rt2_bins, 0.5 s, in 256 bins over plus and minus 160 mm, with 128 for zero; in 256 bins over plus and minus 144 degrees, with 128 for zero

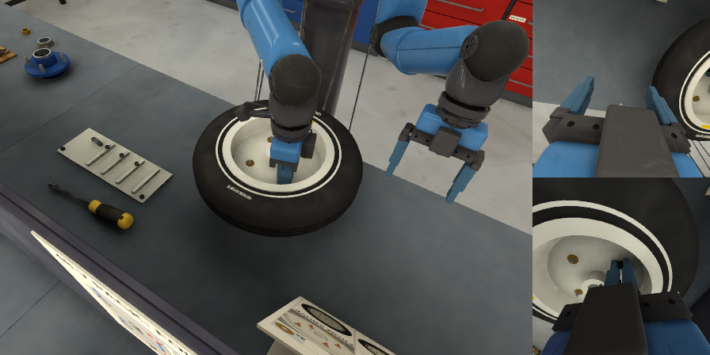R 483 195 113, 0 0 -100, 95 32 0, 9. L 415 421 184, 25 0 -97, 0 -100 0, 94. Base. Camera 881 382 638, -55 -32 -77, -53 85 3

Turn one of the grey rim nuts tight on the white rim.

0 128 128 128 128 128 73 255 128 128 128 128 128 128 0 128 128 128
